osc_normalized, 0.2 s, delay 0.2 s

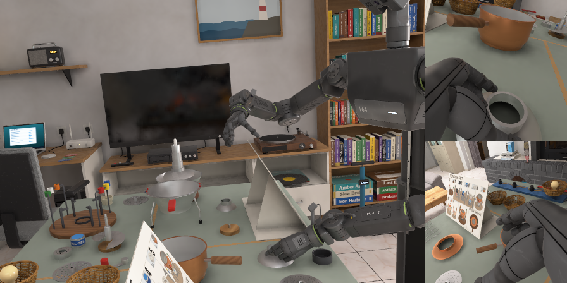R 486 -197 1101, -11 78 -61, 99 15 1, 81, tips 13 -10 103, 18 89 104, 3 90 105, -11 90 102, -24 88 86. L 471 -49 773, 16 -77 -61, -98 -21 0, 44, tips 13 0 104, 13 -77 107, 5 -37 63, -8 -34 56, -18 -33 51. Base. Camera 1009 897 1348, -35 -92 -20, -93 37 -8

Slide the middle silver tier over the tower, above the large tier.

[0.000, 0.000, 0.000, 0.000, 0.000, 0.000, -1.00, 0.000, 0.000, 0.000, 0.000, 0.000, 0.000, 0.000, 0.000, 0.000, 0.000, 0.000, 0.000, 0.000, 0.000, 0.000, 0.000, 0.000, 0.000, 0.000, 0.000, 0.000, 0.08, 0.000, -0.028, 0.000, 0.000, 0.000, 0.000, 0.000, 0.000, 0.000, 0.000, 0.000, 0.000, 0.000, 0.000, 0.000, 0.000, 0.000, 0.000]
